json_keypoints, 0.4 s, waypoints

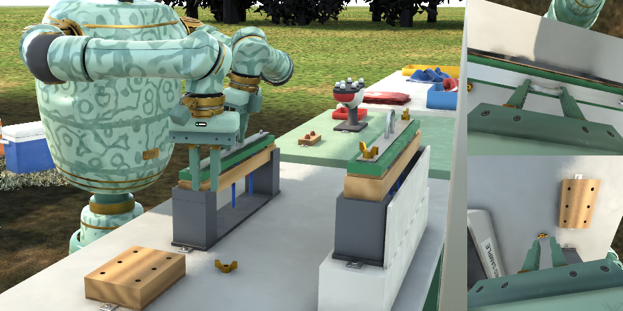R 611 -349 187, -1 1 -100, -90 -43 0, 20. L 445 -36 182, -18 -4 -98, -19 98 -1, 57. Base. Camera 1234 -1134 486, -57 79 -24, 81 58 0
{"right": {"points": [611.8, -350.3, 306.6, 629.3, -340.2, 186.6, 593.0, -357.5, 186.6]}, "left": {"points": [466.6, -30.4, 300.1, 437.2, 2.2, 181.9, 452.3, -73.6, 182.5]}, "base": [0.0, 0.0, 0.000]}

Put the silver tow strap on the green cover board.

{"right": {"points": [611.4, -350.8, 307.4, 629.0, -340.7, 187.4, 592.7, -358.0, 187.4]}, "left": {"points": [490.1, -26.3, 293.1, 442.0, -2.4, 180.7, 455.2, -68.2, 181.1]}, "base": [0.2, 0.3, 0.000]}
